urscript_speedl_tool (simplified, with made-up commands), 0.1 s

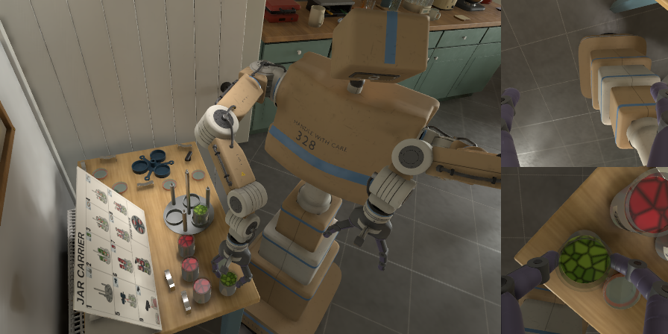R 28 893 438, -8 98 -19, -91 0 42, 47, tips 0 -32 146, 0 32 146. L 331 682 428, 0 100 0, -82 0 57, 126, tips 0 75 146, 0 -74 147. Base. Camera 955, 7 70 71, 99 -10 0

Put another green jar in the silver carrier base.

right: speedl(in_tool([-0.002, 0.042, -0.109, -0.03, -0.01, 0.11]), a=5)
right: rq_move(191)
right: set_thumb([0.000, 0.010, -0.001])
right: set_index([0.000, -0.009, -0.008])
left: speedl(in_tool([0.000, 0.000, 0.000, 0.00, 0.00, 0.00]), a=5)
left: rq_move(0)
left: set_thumb([0.000, 0.000, 0.000])
left: set_index([0.000, 0.000, 0.000])
set_base([0.000, 0.000, 0.00])
